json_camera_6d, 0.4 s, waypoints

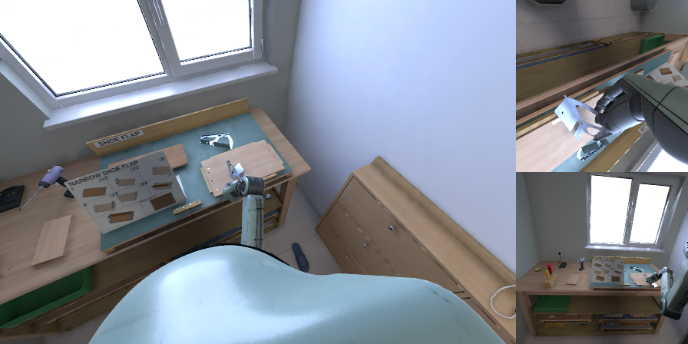R -94 57 921, -1 -39 92, -71 66 26, 0, tips 20 50 147, 30 65 149, 7 64 150, -13 52 68. Base. Head -26 54. Camera 933, 0 -59 -80
{"arm": {"position": [-0.094, 0.057, 0.921], "rotation": [0.707, 0.648, 0.282, -0.707, 0.657, 0.263], "gripper": 0.000, "thumb": [0.020, 0.050, 0.147], "index": [0.030, 0.065, 0.149], "middle": [0.007, 0.064, 0.150], "ring": [-0.013, 0.052, 0.068]}, "base": [0.000, 0.000, 0.000], "head": [-0.456, 0.935]}

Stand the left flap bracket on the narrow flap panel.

{"arm": {"position": [-0.111, 0.024, 0.901], "rotation": [0.447, 0.838, 0.314, -0.864, 0.495, -0.091], "gripper": 0.000, "thumb": [0.024, 0.083, 0.131], "index": [0.027, 0.049, 0.142], "middle": [0.006, 0.047, 0.140], "ring": [-0.013, 0.052, 0.068]}, "base": [0.000, 0.000, 0.000], "head": [-0.456, 0.935]}
